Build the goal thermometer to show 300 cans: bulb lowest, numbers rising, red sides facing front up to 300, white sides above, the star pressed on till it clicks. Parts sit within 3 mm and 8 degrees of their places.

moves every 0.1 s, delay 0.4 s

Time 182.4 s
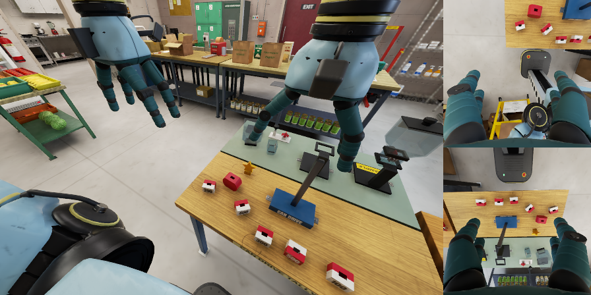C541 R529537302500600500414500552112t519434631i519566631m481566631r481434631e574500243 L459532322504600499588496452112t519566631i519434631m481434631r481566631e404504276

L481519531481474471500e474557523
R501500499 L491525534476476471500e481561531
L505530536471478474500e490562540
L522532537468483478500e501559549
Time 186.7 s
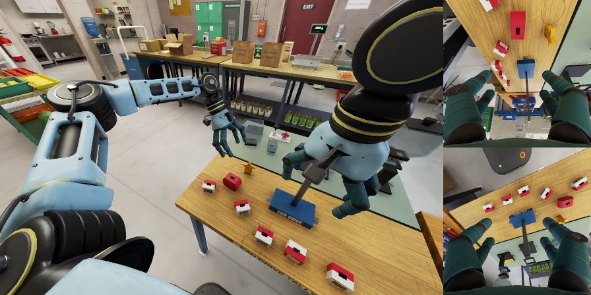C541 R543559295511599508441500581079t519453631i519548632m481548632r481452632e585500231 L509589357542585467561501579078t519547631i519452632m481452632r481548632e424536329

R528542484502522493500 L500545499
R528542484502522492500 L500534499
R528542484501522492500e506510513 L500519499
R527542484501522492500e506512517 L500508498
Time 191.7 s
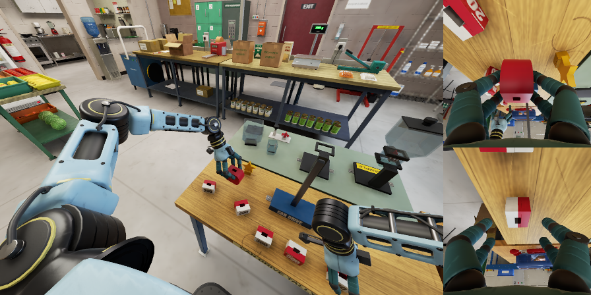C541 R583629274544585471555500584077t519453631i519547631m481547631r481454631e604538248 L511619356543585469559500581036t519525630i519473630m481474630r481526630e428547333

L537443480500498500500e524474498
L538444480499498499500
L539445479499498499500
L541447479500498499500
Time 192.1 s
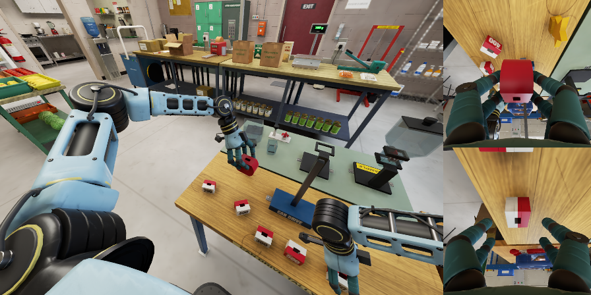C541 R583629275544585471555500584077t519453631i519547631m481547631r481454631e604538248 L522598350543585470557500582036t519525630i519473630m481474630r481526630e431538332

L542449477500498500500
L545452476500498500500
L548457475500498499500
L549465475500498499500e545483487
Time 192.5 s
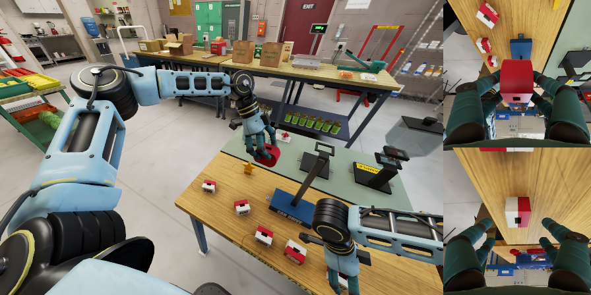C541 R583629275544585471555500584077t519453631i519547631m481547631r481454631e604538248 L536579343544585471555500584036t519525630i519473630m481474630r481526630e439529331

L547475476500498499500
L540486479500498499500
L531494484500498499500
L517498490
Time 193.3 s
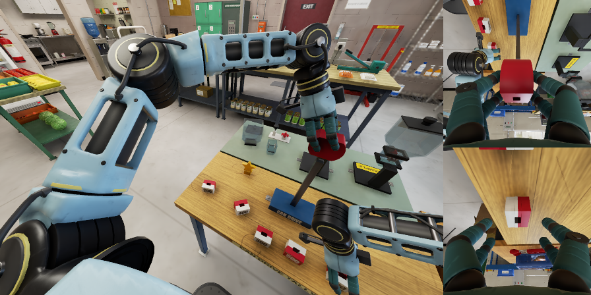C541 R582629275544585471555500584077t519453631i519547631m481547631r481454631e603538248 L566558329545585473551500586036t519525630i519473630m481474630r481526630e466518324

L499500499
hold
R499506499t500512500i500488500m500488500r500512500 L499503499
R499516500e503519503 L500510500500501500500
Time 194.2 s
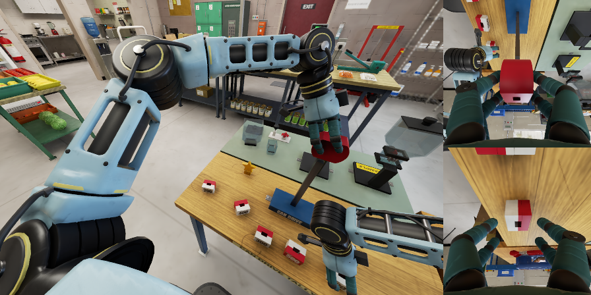C541 R582633275544585471555500584057t519464631i519537631m481537631r481463631e604540249 L567560329546585473551500586036t519525630i519473630m481474630r481526630e468518324

Rt500513496i500479494m500479494r500520494 L499513499
Rt500517495i500473491m500473491r500525491 L499519499
L499528499
L499537500
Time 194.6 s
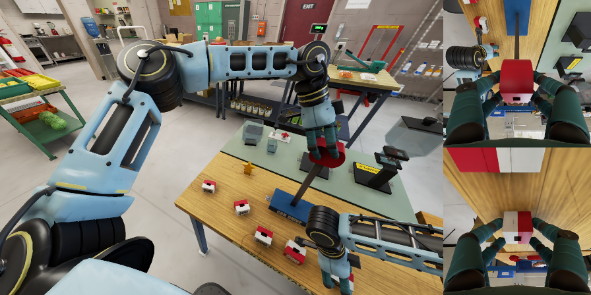C541 R582638275544585471555500584040t519473631i519529631m481529631r481472631e605548249 L567564329545585473552500586036t519525630i519473630m481474630r481526630e468520325

L499546500
Rr500524492 L499552500
L499555499
L499556499
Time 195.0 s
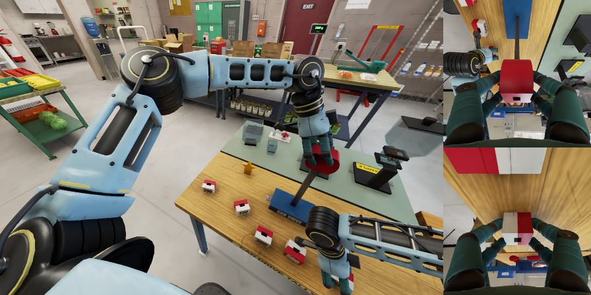C541 R583639275544585471555499584036t518475630i519527630m481527630r481475630e606549249 L567572329545585473552500586036t519525630i519473630m481474630r481526630e467522327

L499556499
L499555499500500500500e509524505
L499555500e510525504
L499553500e511525503
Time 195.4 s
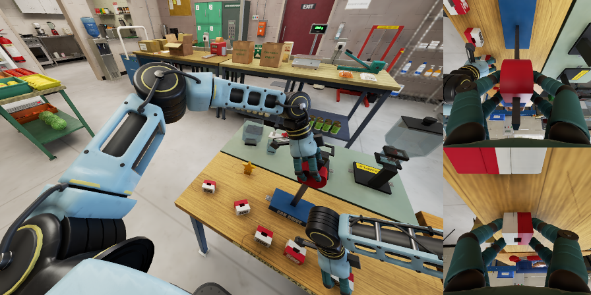C541 R583639275544585471555499584036t518475630i519527630m481527630r481475630e606549249 L567590329545585472552500586036t519525630i519473630m481474630r481526630e468529330

L499550499
L499543500
L499534499
L500523499
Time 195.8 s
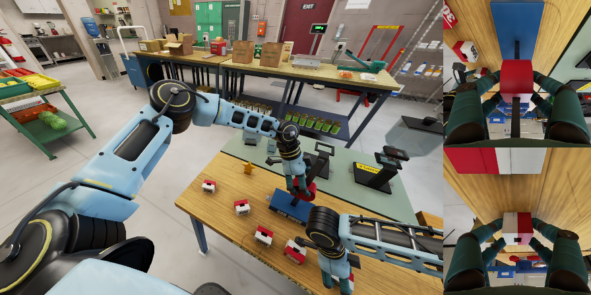C541 R583639275545585471555499584036t518475630i519527630m481527630r481475630e606549249 L567610329545585472552501586036t519525630i519473630m481474630r481526630e470537332

L500514499
L499507500
Lt500486497m500526491
hold
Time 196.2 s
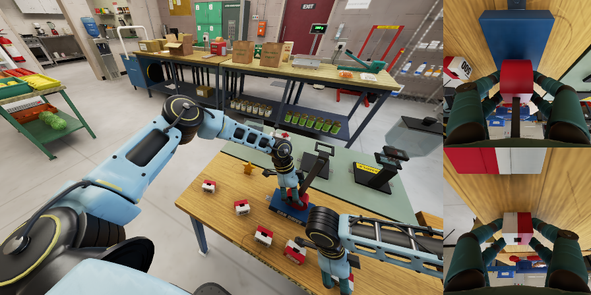C541 R583639275545585471555499584036t518475630i519527630m481527630r481475630e606549249 L567625329545585472552501586036t519525630i519473630m481474630r481526630e473546332

hold
R499492499500497501500 Lt500492499i500514497m500513497r500487497
R499483499500494502500 Lt500500499i500499500m500499500r500499500
R499476499502488504500 L498500501t500502500i500498500m500498500r500502500
R500474498503483505500 L496500502t500504500i500496500m500496500r500504500
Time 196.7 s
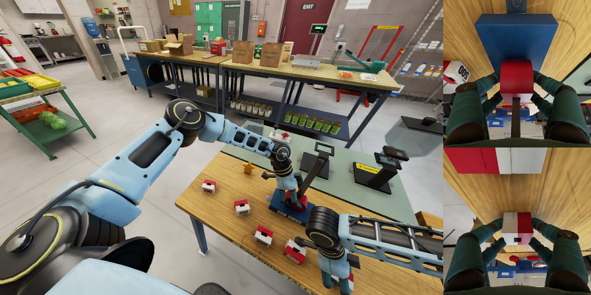C541 R583639275545585472555499584036t518475630i519527630m481527631r481475630e606549249 L567627329545585472552500586036t519526630i519474630m481474630r481526630e474548333

R500475498503479507500 L487497506t500511500i500490500m500490500r500511500
R499475499503478508500 L477494512500501500500t500519500i500480500m500480500r500519500
R499476501502478509500 L468491517500505500500i500484500m500484500
R498477503502479510500 L465490519500510500500t500509500i500491500m500491500
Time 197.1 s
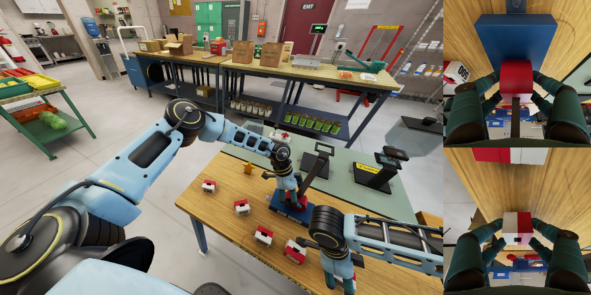C541 R582634275544586475549500587036t518475630i519527631m481527631r481475630e607546246 L567627329545585472552500586040t519527630i519471631m481471631r481527631e474548333

R498478505501479510500 L469491517500516500500
R498478507501479510500 L475494514500520500500r500502500
R499478508500479510500e506492475 L479496510500523500500
R499479508500479510500e505492476 L480496508500524500500
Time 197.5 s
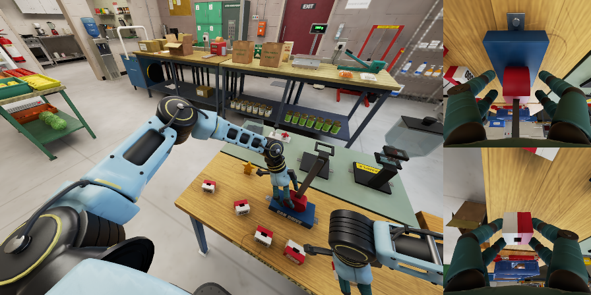C541 R582626275540591490525500597036t518475630i519527631m481526631r481474630e611540236 L561626333545585472553500585072t519544631i519456631m481456631r481542631e468547334

R498479509499479510500 L479496507500524500500
R497479509499479510500 L478496506500523500500
R497479510498479509500 L478497506500523500500
R498479510497479509500 L479498505500523500500
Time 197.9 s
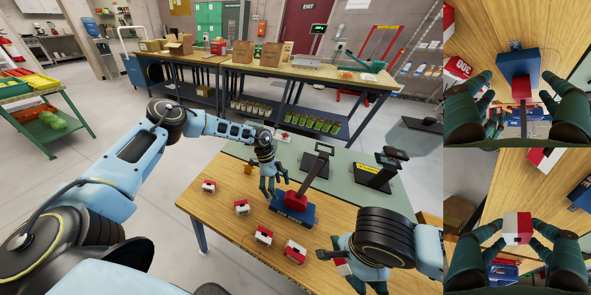C541 R582618277530595500500500600036t518475630i519527631m481526631r481474630e615537226 L551624338538585463570500571077t518546631i519453631m481454631r481547631e462549336

R498478510497478508500 L479497505500524500500
R497478510497478508500 L479497504500524500500
R497478510497477506500 L478497504500524500500
R497479511496477505500 L478497504500523500500
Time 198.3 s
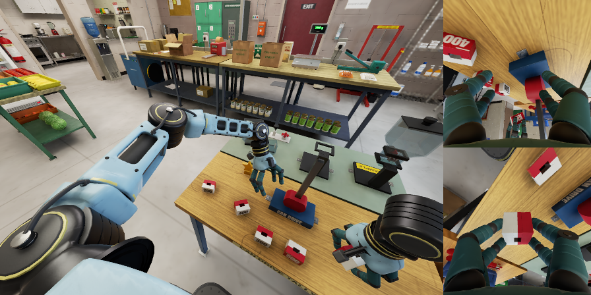C541 R581611281517598505474500597036t518475630i519527631m481526631r481474630e616536220 L543622340526585454587500549077t518546631i519453631m481454631r481547631e463552336

R496479512496477504500 L478497504500523501500
R496478512497477504500e496493510 L478497504500524501500
R496478511498477503500e495492511 L479498503500524501500
R496477511498476502500 L479498503500524500500
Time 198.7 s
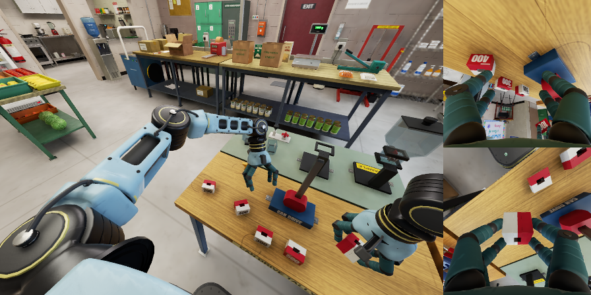C541 R580604285507600504449500586036t518475630i519527631m481526631r481474630e616535218 L536622342512585448598499521077t518546631i519453631m481454631r481547631e464553336

R496478511499476501500 L478497503501523500500
R496478512500476500500 L478497503500523500500
R496478512501477499500 L478497503500524500500e504495499
R496478512502477499500 L478498502500524500500
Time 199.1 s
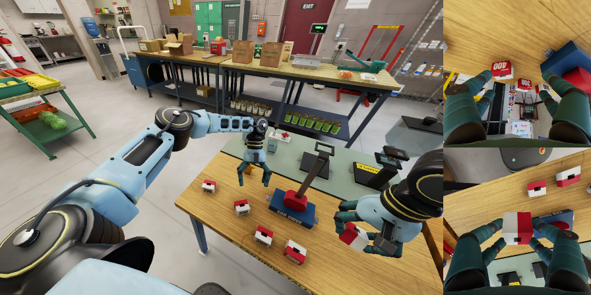C541 R579596289501600501427500569036t518475630i519527631m481526631r481474630e615533221 L528621344496585447600500493077t518546631i519453631m481454631r481547631e467553335

R496478512503477499500 L478497502500524500500
R496479512504477499500 L478498502501523500500
R496479512506477499500 L478498502500523500500
R495480512507477499500e496494503 L478498502500523500500
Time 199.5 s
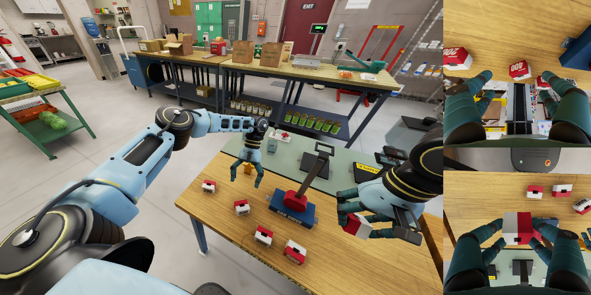C541 R578589293500600500411500545036t518475630i519527631m481526631r481474630e613531225 L520620345482585450594500465077t518546631i519453631m481454631r481547631e467552335

R495480512507477499500 L478498502500524501500
R496480512508478500500 L478499502501524501500
R496481513509478500500 L478500502501524500500
R497481513509479501500 L478500502500523500500
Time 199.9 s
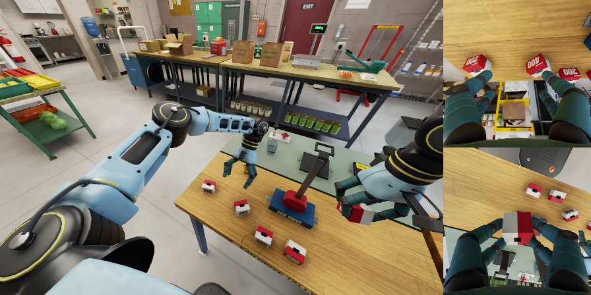C541 R577581298500600505402499518036t518475630i519527631m481526631r481474630e612530227 L513620347469585458580499440077t518546631i519453631m481454631r481547631e465550335

R496482513509479502500 L478501502500523500500
R496483514510479503500 L478502502500523500500e488491500
R496484515510479503500 L478503502500523500500
R496485515510479504500 L478503502500524501500
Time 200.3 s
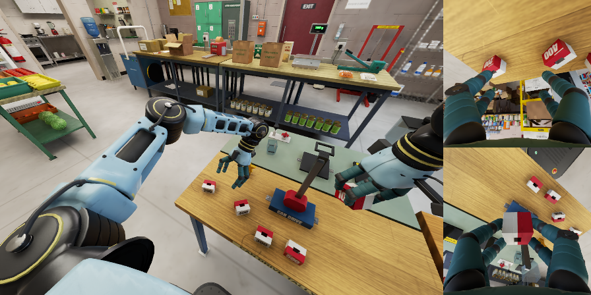C541 R575574303498599514400499490036t518475630i519527631m481526631r481474630e611528227 L505619348457585469559500419077t518546631i519453631m481454631r481547631e462548336

R496486515510479504500e501504503 L478505502500524501500
R496487516510479505500e501505504 L479507502500524500500
R496488517510479506500e500506507 L481510501500523500500
R495489518509479506500 L483513501500523500500
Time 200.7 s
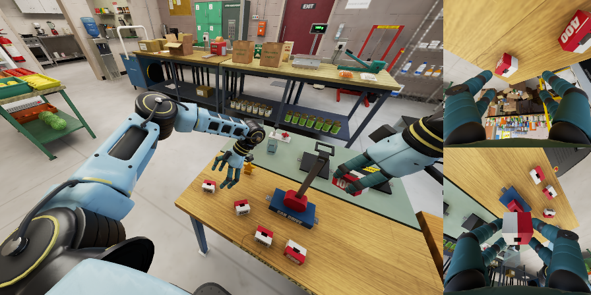C541 R574568308490597524406499465036t518475630i519527631m481526631r481474630e612530228 L497620349451585482534500406077t518546631i519453631m481454631r481547631e457545336

R495491520508479507500 L486515500500521500500
R495493520507479507500 L490515500500519500500
R495496519506480506500 L494513499500515500500
R496498517505482505500 L497510499500511500500
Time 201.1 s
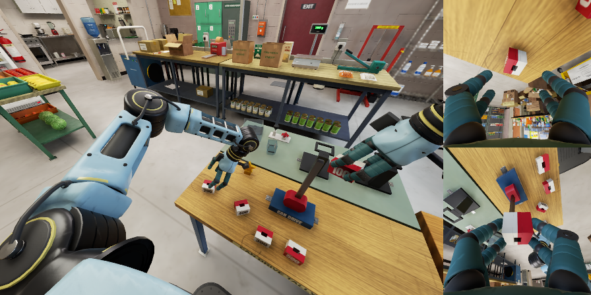C541 R572564315478593530419499442036t518475630i519527631m481526631r481474630e612532229 L490623351447585497506500400077t518546631i519453631m481454631r481547631e451543336

R496499514504485504500 L498505499500507500500
R497500511503489503500 L499502499
R497500506502494502500
hold
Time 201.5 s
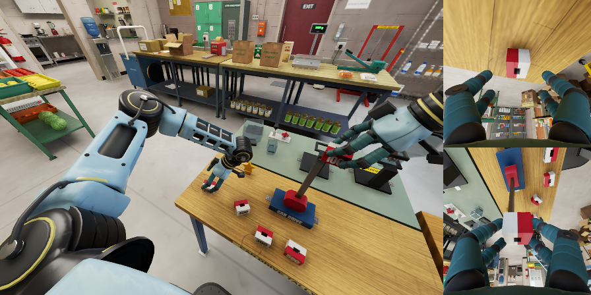C541 R570561322462588530436499423036t518475630i519527631m481526631r481474630e611535234 L486628351448585510482500402077t518546631i519453631m481454631r481547631e448544336

hold
hold
R500506499500500500500 L500511499t500493500i500506500m500506500r500493500e502509501
R500512499500499500500e501503500 L500522499t500487500i500512500m500512500r500487500e504520502
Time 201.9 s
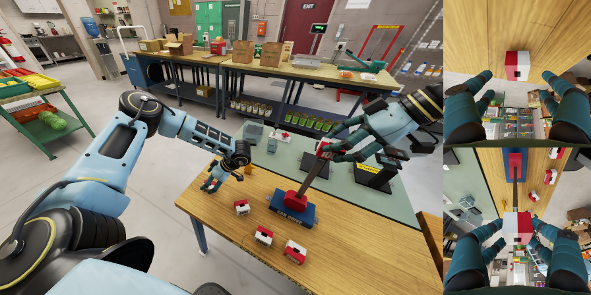C541 R569561326454585527449499414036t518475630i519527631m481526631r481474630e609537240 L486629351449585513475500403077t518546631i519453631m481454631r481547631e448544336

R500515500 L500527499t500487500i500512500m500512500r500487500e504521502
R500513499 L499522499t500488500i500512500m500512500r500488500e506518502
R500511499 L499514499t500488500i500512500m500512500r500488500
R500510498 L500507499t500495500i500511500m500511500r500489500
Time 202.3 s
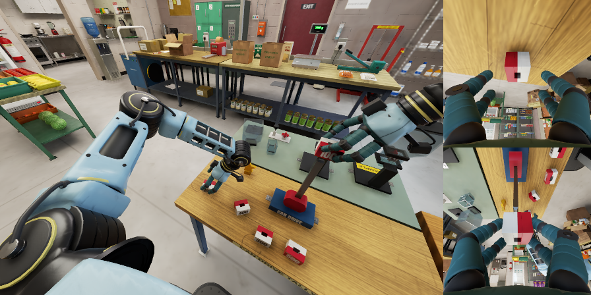C541 R569562327454585527449500414036t518475630i519527631m481526631r481474630e609537240 L486631351449585513476500403070t518543631i519456631m481456631r481544631e448544336

R500513498 Lt500501500i500505500m500505500r500495500
R499517499 L500501499t500499500i500502500m500501500r500499500
R499527499 Lt500492498i500511497m500511497r500489497
R500539498 Lt500485496i500521493m500521493r500479493
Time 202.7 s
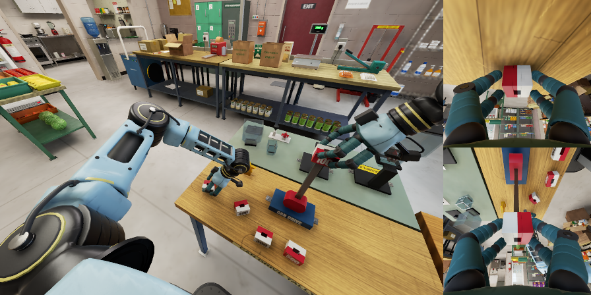C541 R569568327454585526450499414036t518475630i519527631m481526631r481474630e610540239 L486640351448585513476500403040t519527631i519470631m481471631r481529631e449552337

R500548498 Lt500482494i500527490m500527490r500473490
R500556498 Lt500483495m500526491
R500562498e503525498 Lr500474491
R500563498e501523501
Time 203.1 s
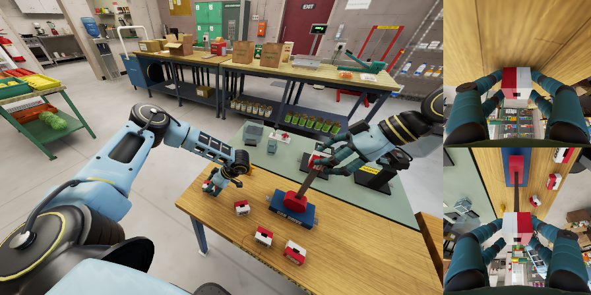C541 R569573327454585527450500414036t518474630i519526631m481526631r481474630e611542239 L486640351449585513476500403038t518526631i519472631m481473631r481527631e450552337

R500560498
R500554498
R500544498
R500533498
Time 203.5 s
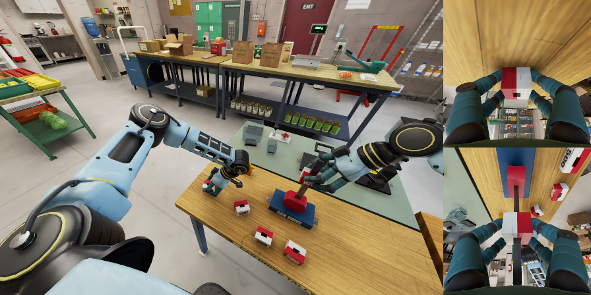C541 R569594327454585526450499414036t518474630i519526631m481526631r481474630e612550238 L486640351449585513476500403036t518525630i519473631m481474631r481526630e450552337

R500521498
R500512498
hold
R500502498
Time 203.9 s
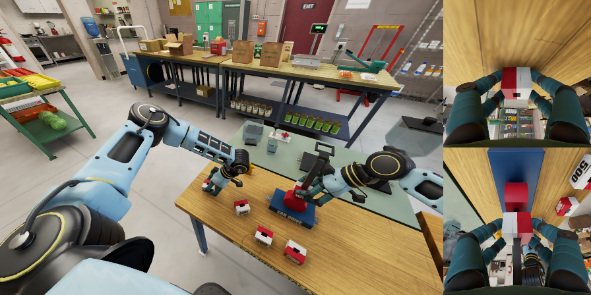C541 R569612327454585526450499414036t518474630i519526630m481526631r481474630e612557238 L486639351449585513476500403036t518525630i519473631m481474631r481526630e449552337

hold
hold
hold
Rt500508499i500487497m500487497r500513497 L500490499500497500500
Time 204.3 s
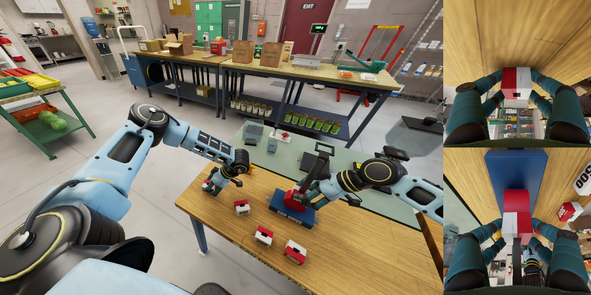C541 R569616327454585527450500414036t518474630i519526630m481526631r481474630e612560238 L486639351449585513476500403036t518525630i519473631m481474631r481526630e449552337

R501500498t500501500i500501500m500501500r500501500 L500479499500493500500
R502499497t500498500i500502500m500502500r500498500 L500469500500486500500
R504499496t500496500i500504500m500504500r500496500 L500466499500481500500
R512496491t500490500i500510500m500510500r500489500 L505466499500478500500
R521494486500501500500t500480500i500518500m500518500r500480500e507495486 L510467497500477500500e507488499
R529492481500505500500t500484500r500484500e510494478 L515469496500476501500
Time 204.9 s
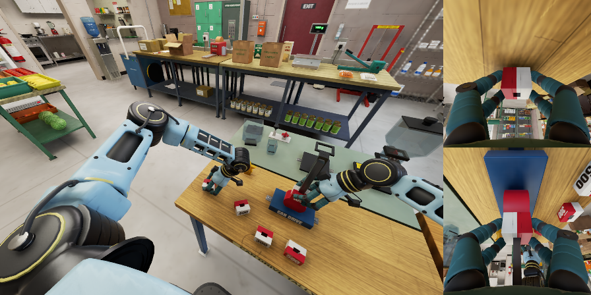C541 R569616327454585526450500414037t518473631i519527631m481527631r481473631e612560238 L486637351448585511479500402036t518525630i519473631m481474631r481526630e449551337

R531491480500510500500t500491500i500510500m500510500e511492473 L518471495500476501500
R526492481500515500500r500497500 L521472494500476500500
R518494484499520500500 L521473494500476500500
R506496486499522500500 L521474494500476500500
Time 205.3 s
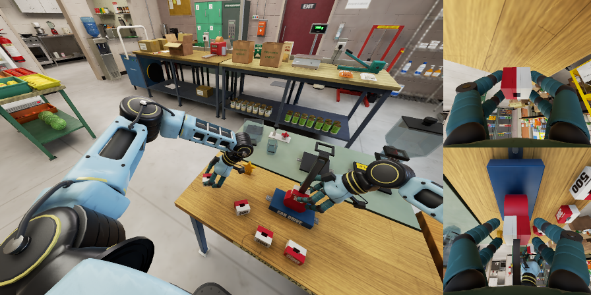C541 R573615324454585527449499414058t518462631i519537631m481537631r481463631e614560235 L487625351448585498503500400036t518525630i519473631m481474631r481526630e448547336

R496497487500523500500 L521475494500476500500
R489499487500523500500 L522476494500476500500
R485499489500523500500 L522476493500476500500
R483500490500523500500 L522476493500476500500
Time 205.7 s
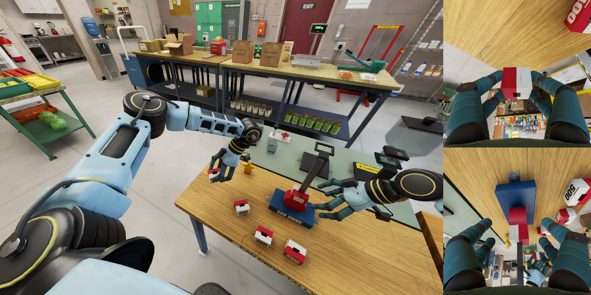C541 R582613319459585534436499423077t518453631i519546631m481546631r481453631e617557225 L494615349450585483532500405036t518525630i519473631m481474631r481526630e452544336

R482501492500523500500 L522475493500477500500
R482501493500523500500 L522475494500477500500
R482501493500523500500e499495507 L523476494500476500500
R482500493500524501500 L523476493500476500500
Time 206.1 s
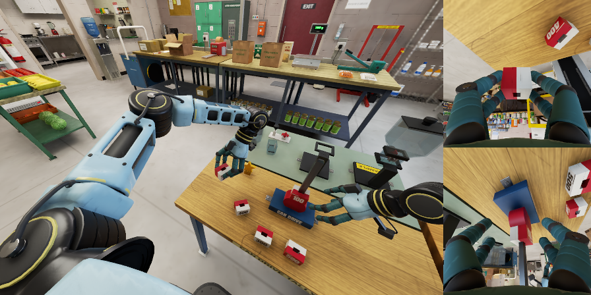C541 R580612315470585544417500444077t518453631i519546631m481546631r481453631e619555218 L502607347457585469558500419036t518525630i519473631m481474631r481526630e456543336

R482500494500524501500 L522476493500476500500
R482500494500524500500 L522476492500476500500
R482501494500523500500 L522477493500476500500
R482501495500523500500 L523477493500476499500
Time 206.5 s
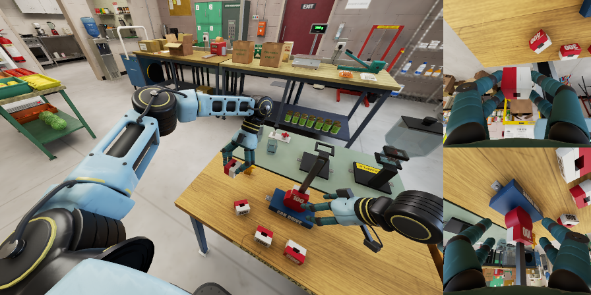C541 R575613312484585550405500469077t518453631i519546631m481546631r481453631e619554217 L511598344467585458579500439036t518525630i519473631m481474631r481526630e459541335

R482501495500523500500 L523477493500476499500
R482501495500524500500 L523477492500476500500
R482501495500524500500e487502534 L523477492500476500500
R482501495500523500500e485501535 L524477492500476500500e503490496
